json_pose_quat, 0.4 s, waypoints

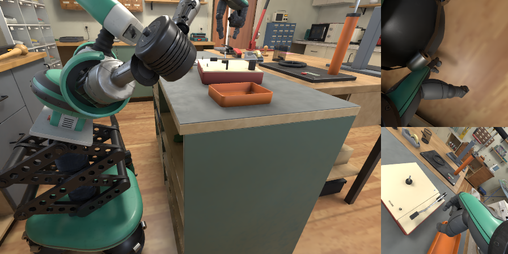R 564 -255 1036, -1 1 -100, 100 -2 -1, 22, tips 15 21 125, 15 72 126, 7 44 74, -10 40 66, -21 39 59. L 226 343 95, 38 66 -65, 33 56 76, 96, tips 65 -19 115, 34 -145 94, 4 -124 122, -22 -147 95, -34 -69 109. Base. Camera 163 -838 1057, 37 80 -47, 91 -41 1
{"right": {"position": [0.564, -0.255, 1.036], "rotation": [0.007, -0.714, -0.700, -0.003], "gripper": 0.022, "thumb": [0.015, 0.021, 0.125], "index": [0.015, 0.072, 0.126], "middle": [0.007, 0.044, 0.074], "ring": [-0.010, 0.040, 0.066], "little": [-0.021, 0.039, 0.059]}, "left": {"position": [0.226, 0.343, 0.095], "rotation": [0.106, 0.236, 0.878, 0.403], "gripper": 0.096, "thumb": [0.065, -0.019, 0.115], "index": [0.034, -0.145, 0.094], "middle": [0.004, -0.124, 0.122], "ring": [-0.022, -0.147, 0.095], "little": [-0.034, -0.069, 0.109]}, "base": [0.000, 0.000, 0.000]}

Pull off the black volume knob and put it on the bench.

{"right": {"gripper": 0.021, "index": [0.015, 0.073, 0.126]}, "left": {"position": [0.225, 0.343, 0.087], "thumb": [0.059, -0.019, 0.117], "index": [0.034, -0.146, 0.093], "middle": [0.004, -0.124, 0.121], "ring": [-0.023, -0.147, 0.094]}}
